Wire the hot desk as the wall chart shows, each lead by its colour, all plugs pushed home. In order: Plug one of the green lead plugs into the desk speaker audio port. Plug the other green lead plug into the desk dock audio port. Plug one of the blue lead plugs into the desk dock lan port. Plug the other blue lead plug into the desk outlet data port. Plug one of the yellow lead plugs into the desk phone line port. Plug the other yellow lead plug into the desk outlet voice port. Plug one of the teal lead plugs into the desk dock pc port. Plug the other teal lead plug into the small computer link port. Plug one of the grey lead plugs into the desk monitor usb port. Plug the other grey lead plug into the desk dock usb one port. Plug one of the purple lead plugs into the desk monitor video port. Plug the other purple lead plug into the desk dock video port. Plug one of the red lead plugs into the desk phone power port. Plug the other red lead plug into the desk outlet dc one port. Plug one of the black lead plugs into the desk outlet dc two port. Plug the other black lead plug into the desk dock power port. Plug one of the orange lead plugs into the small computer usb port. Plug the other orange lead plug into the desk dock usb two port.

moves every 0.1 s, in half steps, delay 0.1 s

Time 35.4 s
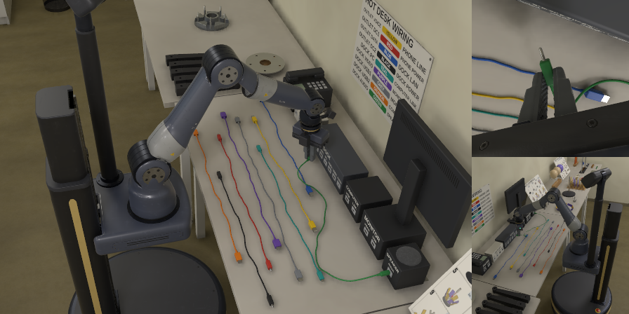C541 R570804601508600503573496432010e497701578

R538508415504554502500
R537514427504548502500
R527522444502540500500
R515528468500528500500
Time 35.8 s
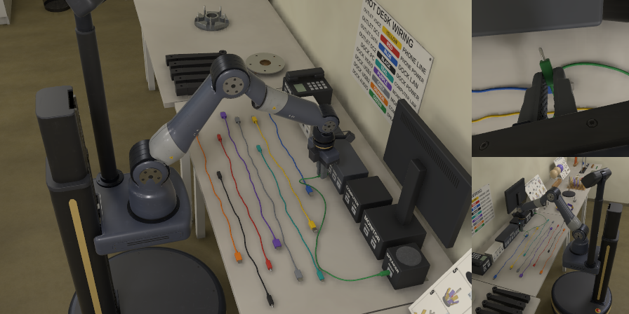C541 R578807583507600503541500409010e502704570

R506534488500518500500
R502526498502508498500
R498516500502504498500
R498506498500502500500
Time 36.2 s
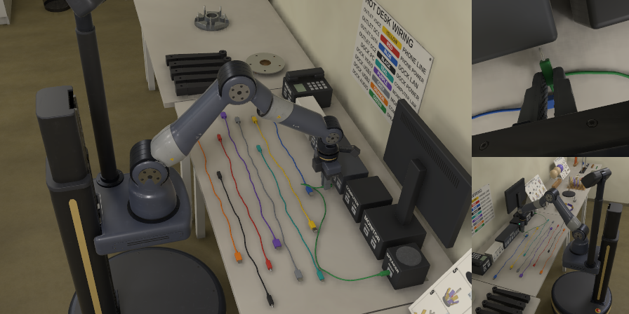C541 R580813579508600502526500403010e506707569

R498502500
hold
hold
hold
